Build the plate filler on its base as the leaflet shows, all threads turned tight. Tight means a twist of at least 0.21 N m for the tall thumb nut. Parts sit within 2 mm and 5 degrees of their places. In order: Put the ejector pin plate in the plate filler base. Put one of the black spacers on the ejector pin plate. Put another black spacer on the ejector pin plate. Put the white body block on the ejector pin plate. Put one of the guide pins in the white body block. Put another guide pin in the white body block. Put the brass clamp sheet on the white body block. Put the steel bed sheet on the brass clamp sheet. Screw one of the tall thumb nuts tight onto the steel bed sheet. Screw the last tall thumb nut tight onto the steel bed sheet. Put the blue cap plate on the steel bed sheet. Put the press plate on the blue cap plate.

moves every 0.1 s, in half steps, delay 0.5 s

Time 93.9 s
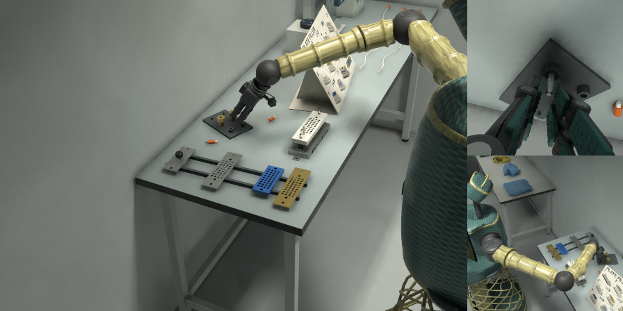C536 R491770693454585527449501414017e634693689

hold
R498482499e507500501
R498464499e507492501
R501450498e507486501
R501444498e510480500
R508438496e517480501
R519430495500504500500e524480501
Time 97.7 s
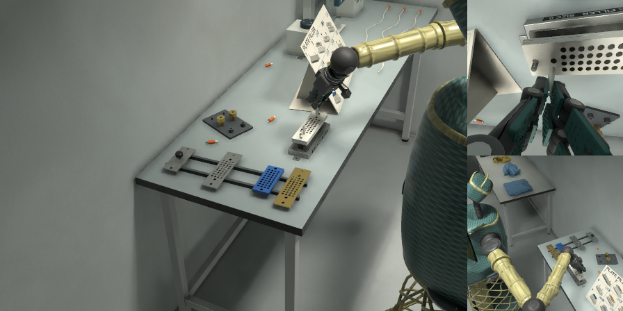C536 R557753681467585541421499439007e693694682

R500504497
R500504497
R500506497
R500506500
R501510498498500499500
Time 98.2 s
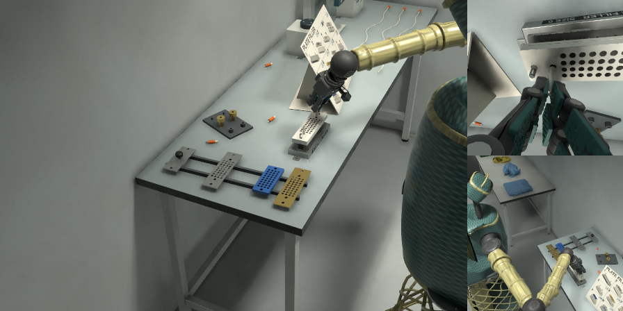C536 R558756681467585541421499439007e693694682

R501512498
R500500500500500500500
hold
hold
hold
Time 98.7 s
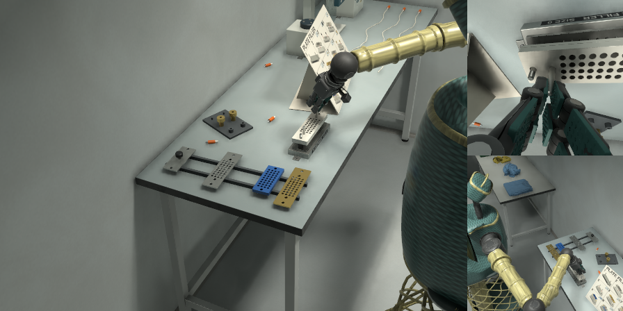C536 R557757681467585541421499439007e693694682

hold
hold
R501500498
R501502498
R501506498498500499500
R501508498
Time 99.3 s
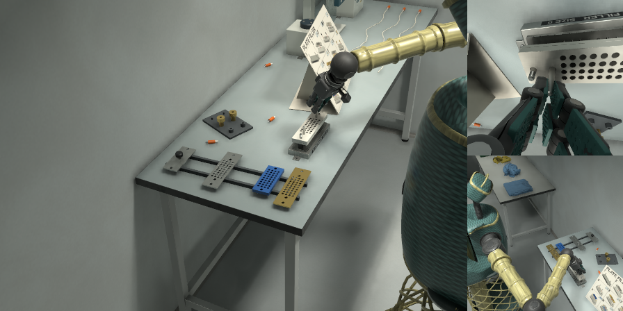C536 R557757681467585541421499439007e693694682

R500508497
hold
R500502497
hold
R501500498
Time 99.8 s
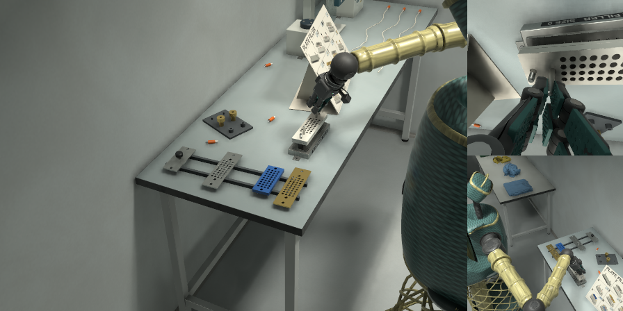C536 R558758681467585541421499439007e693694682

hold
hold
R501500498501500498510
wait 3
R498494499
R498478499
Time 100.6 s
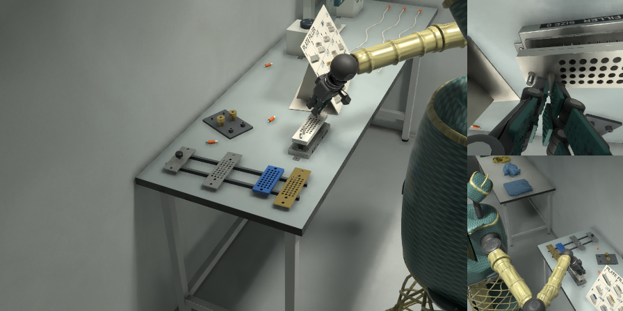C536 R558759681467585541421499439007e693694682

R498462496
R497448490501494498500
R495442483502488497540
R493450474503480492540
R487462465506474489540
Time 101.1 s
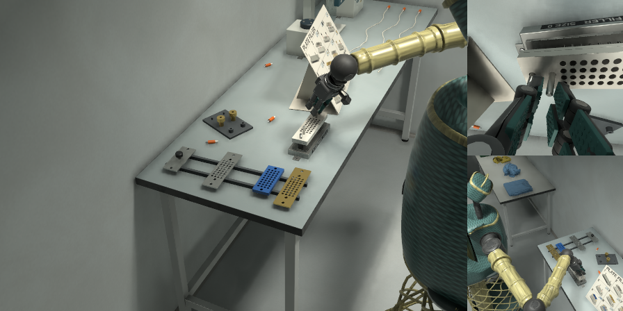C536 R558759681468585541421499439017e693694682

R484474459507470488538
R483482456507468488500
R485488455506466489500
R485492455507466491500
R485494455509466489500
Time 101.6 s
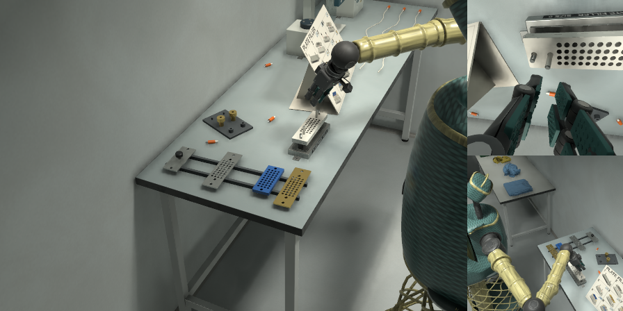C536 R557746678466585540427502432029e693692682

R486496453507466488500
R486496453507466488500
R486496453507466488500
R484496449507466488500e461490508
R480496441506468489500
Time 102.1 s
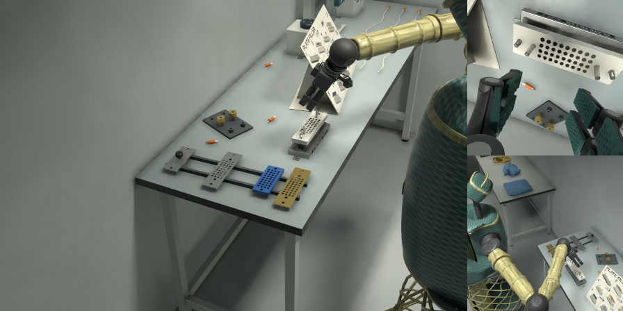C536 R553741666464587535451515414066e687689684

R478498434505472491500
R476498430505478491500
R475500425503484492500
R475504425499484494500e428478504
R479508433497478490500e436488503
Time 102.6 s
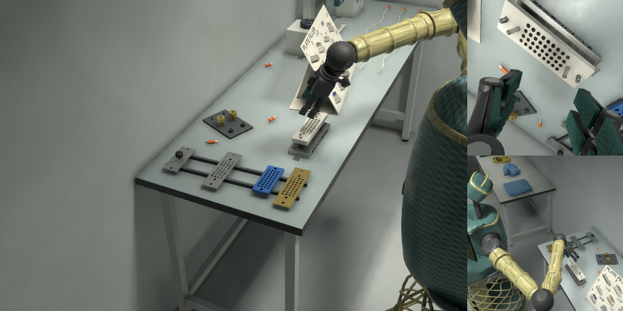C536 R548740653464588530483525405066e678686686

R482510442497474488500
R483514451497470488500
R486514456498468486500
R489514459498466483500
R490514461497466485500
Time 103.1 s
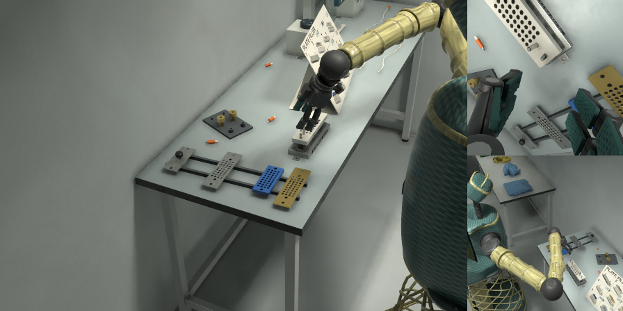C536 R542740634465590526505529404066e660679688

R488514463497466485500e457500497
R488514463497468485500
R487514462498468486500
R488514460498466486500
R490516461500466484500
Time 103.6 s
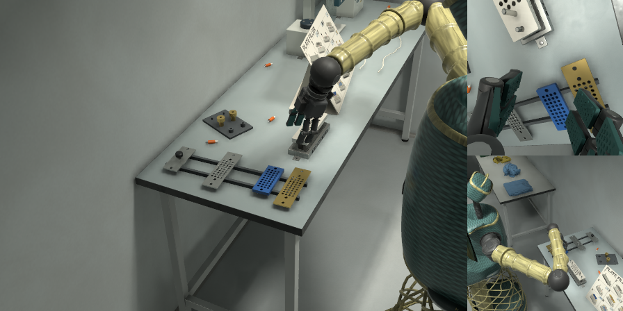C536 R538744621472595515535525410066e646676688

R490520464498466483500
R488524463497466485500e445504490
R490530464498468486500e445510490
R492538465500472487500e445512490
R491544473499476489500e451518492
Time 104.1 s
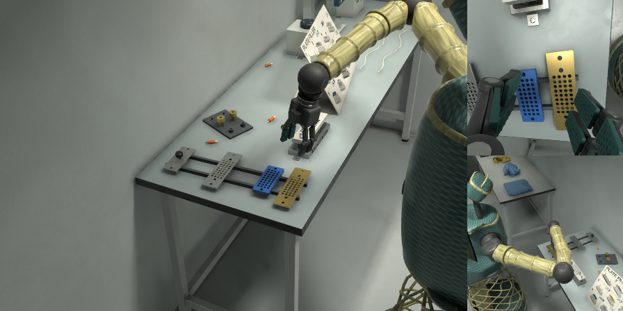C536 R534748610482598506565516426066e633674687

R494546482498484493500
R497542490498490496500
R499528494
R500514497
R501506498
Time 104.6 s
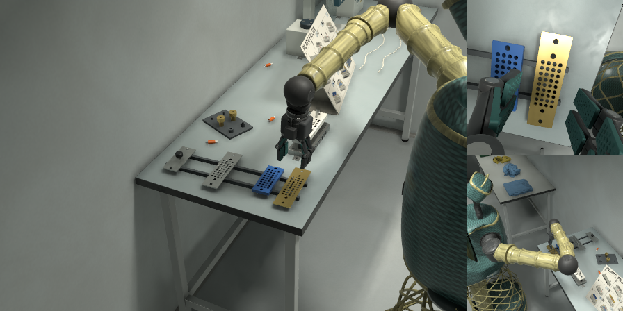C536 R532756601496600501586504449066e617675684

hold
hold
hold
hold
hold
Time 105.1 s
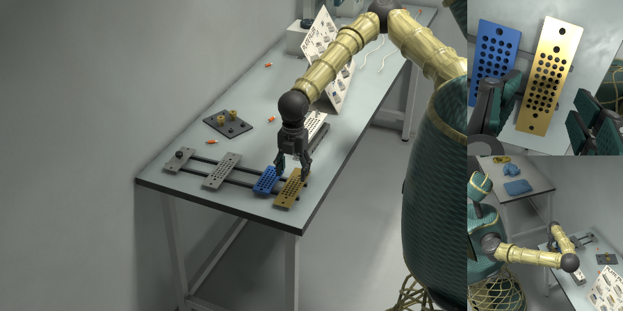C536 R531765598500600500590500457066e611679683

hold
R498500499
hold
R498500499
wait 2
R500514500
R501528498
R501534498e496522502
R501532498e496522502
R501532498e494518501
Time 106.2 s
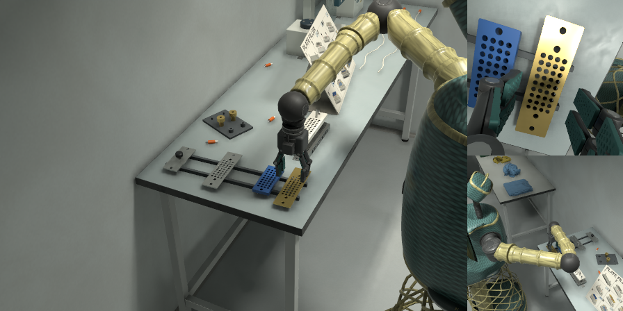C536 R531766598500600500590500456066e611679683

R498528499e494512501
R498522499e496512499
R500514500
R501506498
hold
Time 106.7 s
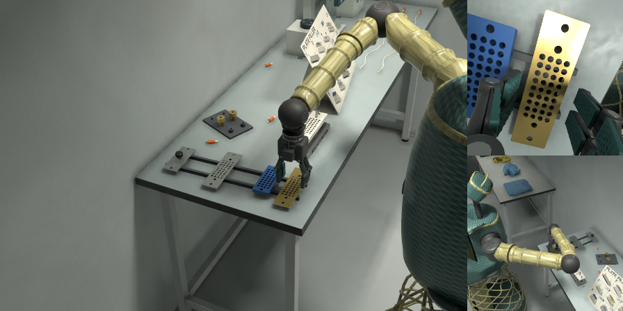C536 R531772598500600500590500456066e610682683

hold
R500500500500500500481
hold
hold
hold
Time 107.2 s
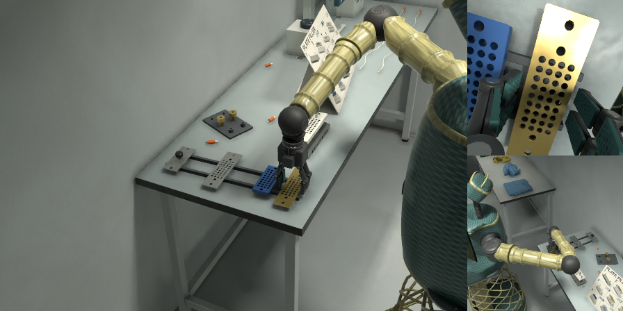C536 R531778598500600500590500456066e609685682

hold
hold
R498484499
R500464500
R500440503e516472502
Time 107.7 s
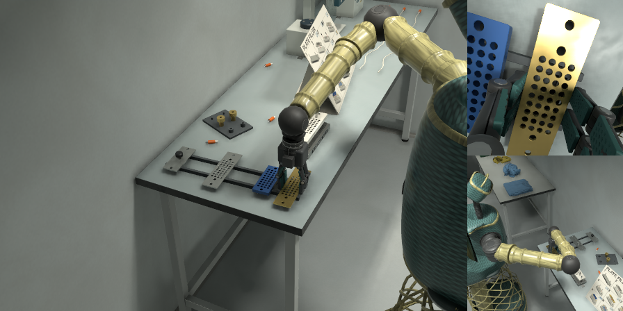C536 R531778598499600500590501456056e609685683

R504422508e526470505
R509414527e545462507
R515416550e563466511
R521428567500502500500e580478515
R524440580e586488514
R526454589e591498513
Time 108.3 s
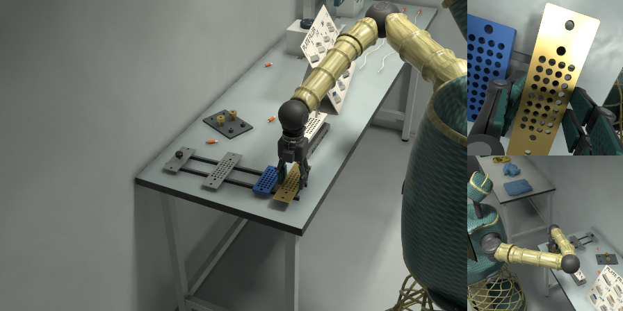C536 R531771598500600500590500456056e611681683

R528462593501502498500e588504511
R530472595
R529480596
R527486598502504501500
R529494599e576524501
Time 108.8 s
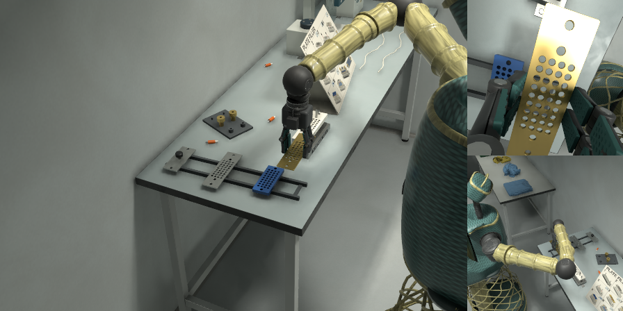C536 R536749615499600500590501456056e634675687

R530500597e570526499
R529508596501502498500e562524498
R525518585
R521528570
R514534544
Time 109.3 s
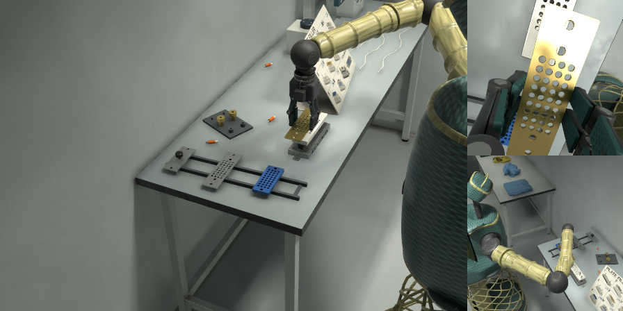C536 R543744639499600500589500454056e653677688

R507534521
R501524506
R500514500500502500500
hold
hold
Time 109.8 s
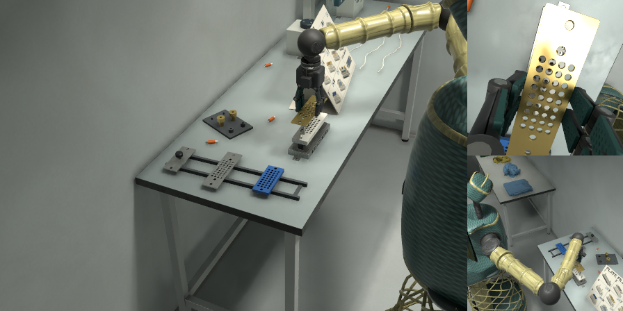C536 R551747663500600500588500453056e669683688

R498498499
hold
hold
hold
R501498498
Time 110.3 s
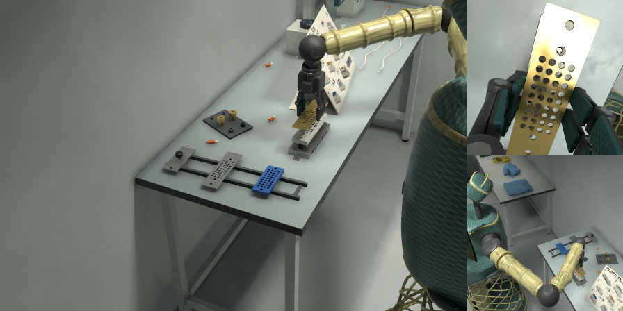C536 R552754666500600500588500452056e670685688

R501504498
R500508500
R498508499
R500508497
R500506497502500501500
R500504500
R500506500
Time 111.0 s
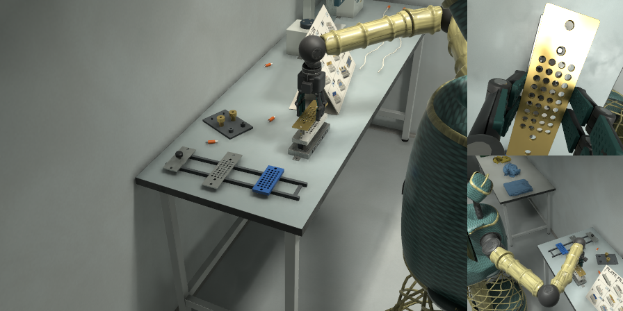C536 R552754666500600500588500452056e670685688

R500508497
R500508497
R500508497
R501506498
R501504498
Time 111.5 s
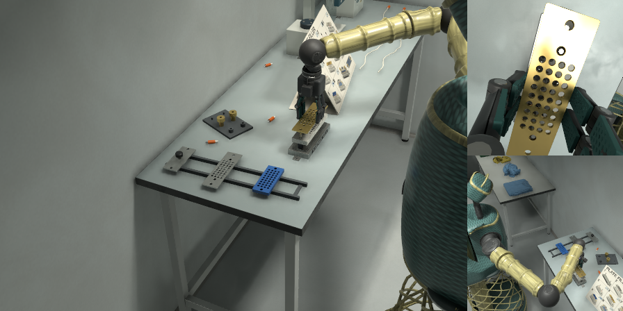C536 R552757666499600500588501452056e670685688

R498502499
R498504499
R498506499
R501506498
R501506498
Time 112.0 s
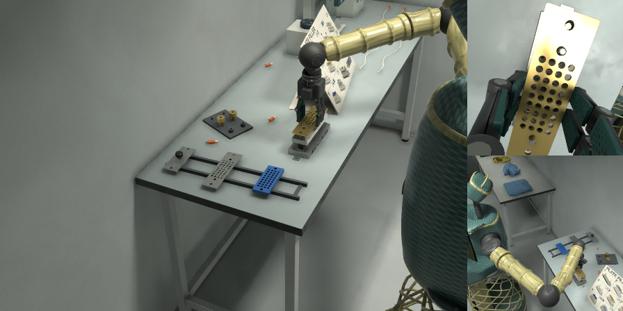C536 R552760666499600500588501452056e669686688

R501504498
R498502499
hold
R500498500
hold
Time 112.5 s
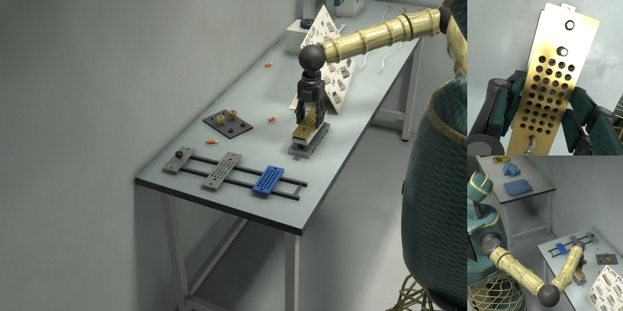C536 R552762666499600500588501452056e669686688

R500498500
R498498499
hold
R500498497
R501498496
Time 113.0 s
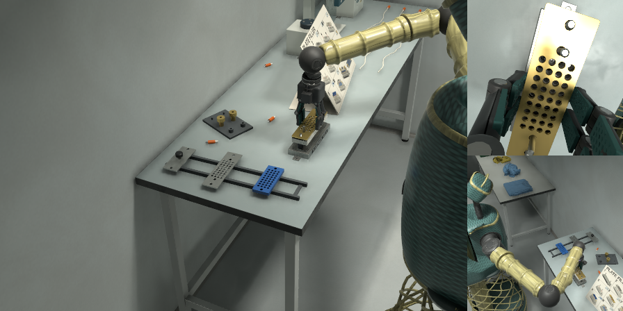C536 R552763666499600500588501452056e669686688

R502498497
R503496500
R502498501
R498500499
R498502499
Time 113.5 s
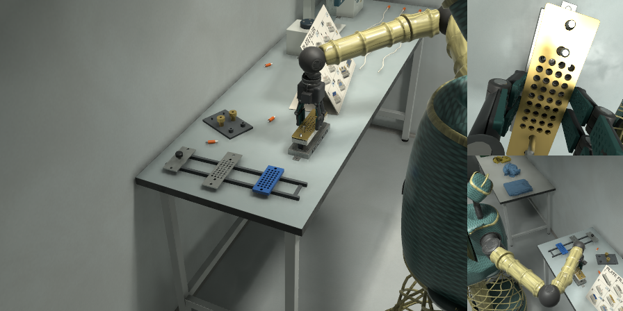C536 R552764666499600500588501452056e669686688

R498502499
hold
R501498498
hold
hold
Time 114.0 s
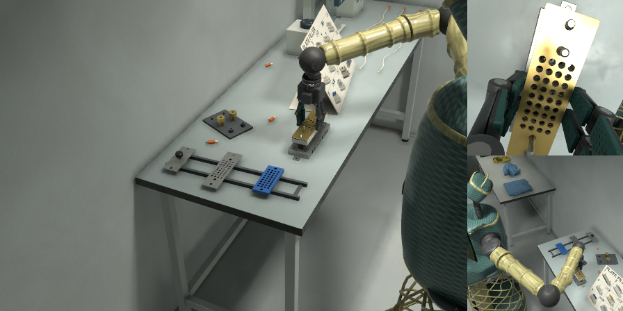C536 R552764666499600500588501452056e669686688

hold
R498500499500500500510
hold
hold
hold
R501490498
